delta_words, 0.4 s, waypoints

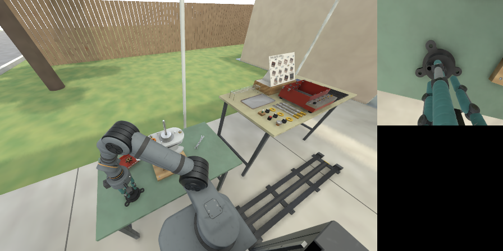R -352 792 300, -1 100 0, -3 0 100, 44. Base. Camera 864, 0 67 74, 100 0 0

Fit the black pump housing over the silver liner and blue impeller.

R down 27 away 1 tipaway 0 B500500500
